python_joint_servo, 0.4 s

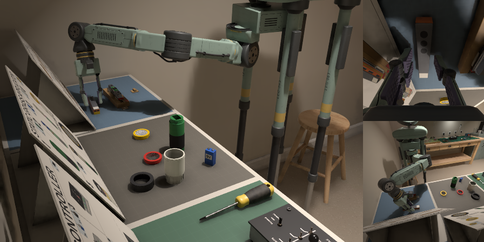R joints -28 105 93 73 -91 -106 45, 827 -12 882, -1 34 -94, -100 -4 0, 38. Torso joints 583. Camera 939 1224 1404, -31 -83 -45, -94 35 0
arm.servo_j([-0.490, 1.837, 1.628, 1.273, -1.596, -1.845, 0.785])
arm.gripper.move(0.038)
torso.move(0.583)

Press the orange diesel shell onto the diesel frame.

arm.servo_j([-0.495, 1.831, 1.629, 1.280, -1.590, -1.840, 0.783])
